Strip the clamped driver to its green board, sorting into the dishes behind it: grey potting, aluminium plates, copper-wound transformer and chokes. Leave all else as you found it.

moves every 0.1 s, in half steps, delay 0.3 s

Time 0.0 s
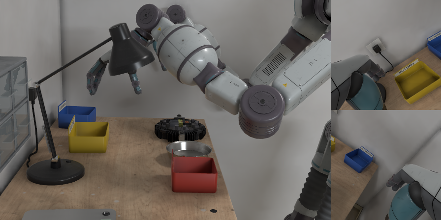C516 R485594749501600500400501500119t521486652i530630654m506630655e588617736 L463589619500600499600500501119t521513652i530370654m506370654e565586551

hold
Li499500500m500502500
Li497500500m500524498
Li494500500m500554482
Li493500499m502567454
Lm503550448
Lm502523461
Lm501506484
Lm500502492
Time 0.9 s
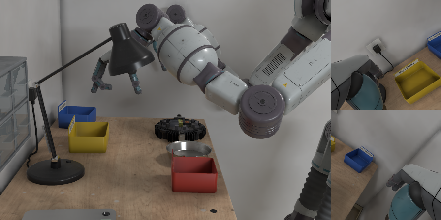C516 R485594750501600500400501500119t521486652i530630654m506630655e588617736 L463589619500600499600500501087t521514652i523373654m507440614e565586551

Li499501500m500500494
L508500512500504500500t500497501i499504500
L523500532500508500500t500493501i499507500
L535500550500518500500t500490501i500507499
L539500557500530500500t500489501i500507499
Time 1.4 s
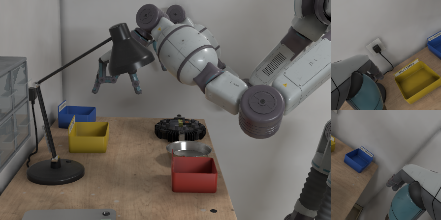C516 R485594749501600500400501500119t521486652i530630654m506630655e588617736 L463589620500600500600500500081t521513652i521379655m508445593e565586551

L539498557500536500500t500490500i500507499
L536500553500538500500t500489500i500508500
L536500552502538499500t500489500i500510500
L536500552502540499500t500489500i500511500
L536498553502540499500t500489500i500511500
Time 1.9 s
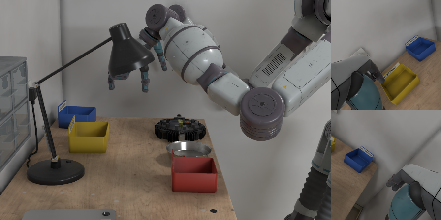C516 R485594750501600500400501500119t521486652i530630654m506630655e588617736 L473589634499600499596500474059t522497653i521391655m508445593e566588553

L536498553502538499500t500490500i501511500
L536500553502538499500t500490500i501511500
L536500553499538498500t500491500i501512500
L536500553499538498500t500491500i501512500
L536500552502538499500t500490500i501512500
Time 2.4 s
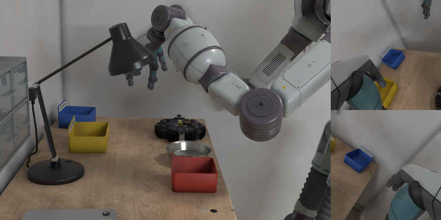C516 R485594750501600500400501500119t521486652i530630654m506630655e588617736 L483589649499600500581500441035t522482653i522407655m508445593e566589555

L536504552502538499500t500490500i501505500
L536506552502538499500t500489500i500504500
L535514550502538499500t500497499i500505499
L532524548501538497500t501486496i502519495m500500497
L529534545499538498500t500499500i500501500m501500500
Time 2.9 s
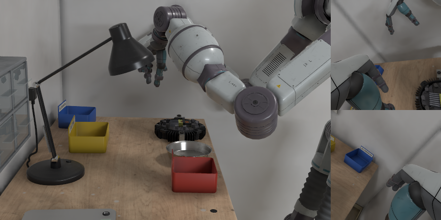C516 R485594749501600500400501500119t521486652i530630654m506630655e588617736 L492589661499600499558500419016t522469654i524420655m508445593e564589559

L525540538500538500500t499498501m500500501
L520554529502538499500t499503501i499494502
L517564522502538499500t501487496i502512496m500500498
L511564513500530500500t500499500i500498500m500501500
L504560507500518500500m500500501
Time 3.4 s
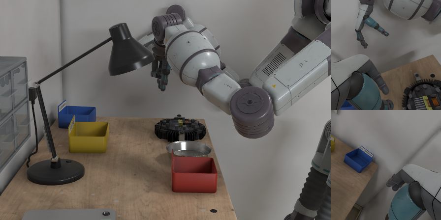C516 R485594750501600500400501500119t521486652i530630654m506630655e588617736 L501599674500600500522500402007t521462653i524424654m508445593e563591565

L501544502m500500501
L502520499499502498500i499496501
hold
hold
L500502500
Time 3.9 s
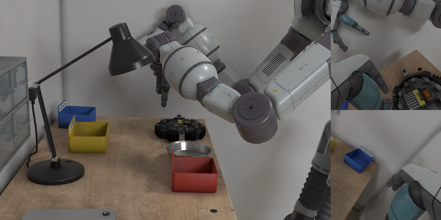C516 R485595750501600500400501500119t521486652i530630654m506630655e588618736 L502612676500600500506500400006t521461653i524423654m509446593e565595567

R501502497 L502502499 B501500499
R502500493 L504500494 B503500497
R504500486500498500500 L509500489500498500500 B506500495
R505500482500496500500 L513500483500496500500 B508500493
R505500477500496500500 L516500478500496500500 B510500490
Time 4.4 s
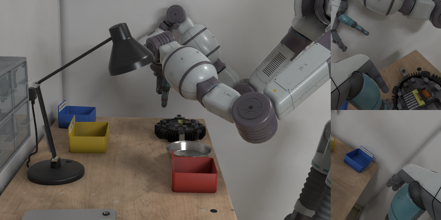C516 R485594750501600500400501500119t521486652i530630654m506630655e588618736 L503612676500600500506500400007t521461653i523422655m509445593e564595567

R508500472500494500500 L520500477500496500500 B512500488
R511500469500494500500 L523500474500494500500 B514500487
R511502469499494498500 L525502473500494500500 B515500486
R511502469 L522502472500494500500 B515500486
R511502469500496500500 L522500472 B515500486
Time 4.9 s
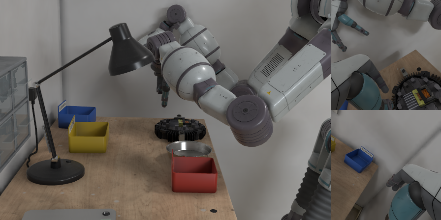C516 R485594749500600500400500499119t521486652i530630654m506630655e587619736 L503612676500600500506500400007t521461653i523422655m509445593e560597564

R512500471500494500500 L523500474499496498500 B514499487
R509498476500494500500 L522500478499496498500 B512499489
R507500481 L520500483500496500500 B510500491
R507500483500498500500 L514498485 B508500493
R506498487500498500500 L509498489502498499500 B505500495
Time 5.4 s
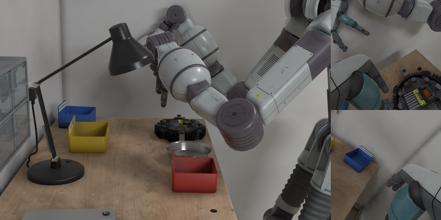C516 R485594750501600501400501500119t521486652i530630654m506630655e585621736 L502612676500600500506500400007t521461653i523422655m509445593e554598561

R502498493
hold
hold
L500500500
hold
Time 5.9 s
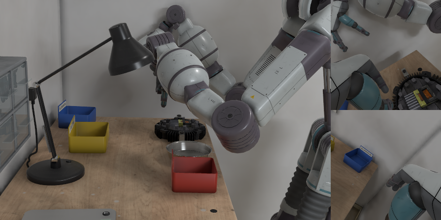C516 R485595750501600500400501500119t521486652i530630654m506630655e584622736 L502612676500600501506501400007t521461653i523422655m509445593e551599559

hold
hold
hold
L503510495
L503524489
